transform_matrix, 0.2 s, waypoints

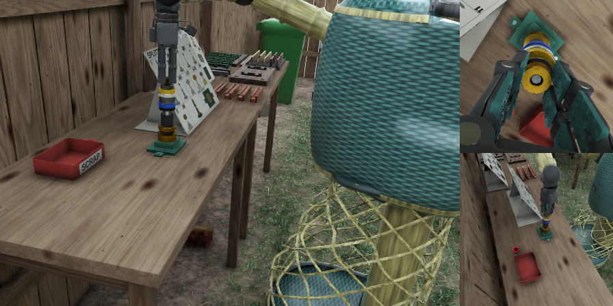R 586 217 1027, 1 0 -100, -57 82 0, 28. Base. Camera -53 1209 1304, 36 -84 -40, -91 -42 6
matrix: -0.824 -0.567 0.005 0.586 -0.567 0.824 0.003 0.217 -0.006 -0.001 -1.000 1.027; gripper: 0.028
base: 0.000 0.000 0.000

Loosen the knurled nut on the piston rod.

matrix: -0.211 -0.977 -0.001 0.586 -0.977 0.211 -0.004 0.217 0.004 0.000 -1.000 1.024; gripper: 0.041
